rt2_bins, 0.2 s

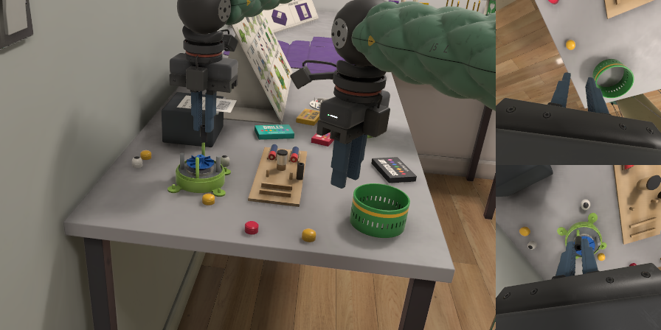R 891 -45 102, 0 0 -100, -95 31 0, 11. L 676 173 117, 0 0 -100, -69 -72 0, 27. Camera 863 858 474, -6 -89 -45, -100 4 4

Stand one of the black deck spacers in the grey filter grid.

0 128 128 124 128 128 128 255 128 128 128 128 128 128 192
